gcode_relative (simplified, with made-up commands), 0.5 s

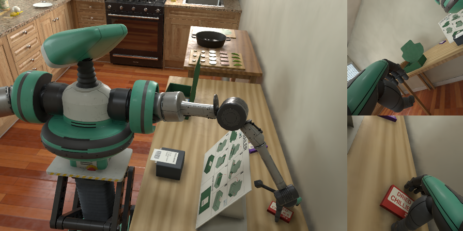R -57 -767 17, -4 -8 -100, 85 -53 1, 87, tips 14 -4 124, 21 97 126, 4 98 125, -13 98 122, -28 98 106. L 287 358 168, 27 -59 -76, -31 69 -65, 39, tips 15 -20 124, 21 -74 125, 4 -74 125, -13 -74 121, -27 -77 110. Base. Camera -782 -350 935, 82 4 -57, 9 -99 5

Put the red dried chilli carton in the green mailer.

T1 G91 G1 X0.1 Y0.0 Z-0.8 A0.0 B0.0 C0.0 S68.8
T1 M100 (thumb) 1.3 9.5 0.1
T1 M100 (index) 0.4 -7.3 0.0
T1 M100 (middle) 0.0 -9.3 0.0
T1 M100 (ring) 0.0 -10.0 0.0
T1 M100 (little) 0.0 -8.2 3.8
T2 G91 G1 X0.0 Y0.0 Z0.0 A0.0 B0.0 C0.0 S38.7
